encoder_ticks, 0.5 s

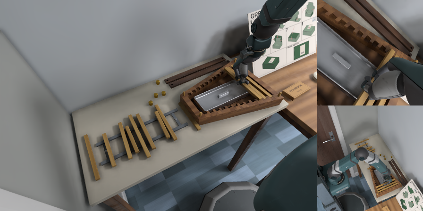R joints 24 43 112 22 -17, 448 -170 52, -55 6 -84, 83 -12 -55, 0, tips 31 62 108, 20 42 64, 5 43 114. Torso joints 686. Base. Camera 142 357 594, 58 -25 -78, -49 -87 -9
2324,2536,3318,2294,1857,0,31,62,108,20,42,64,5,43,114,686,0,0,2048

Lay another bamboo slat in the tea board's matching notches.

2326,2547,3303,2312,1858,0,28,63,109,20,42,64,5,43,115,686,0,0,2048
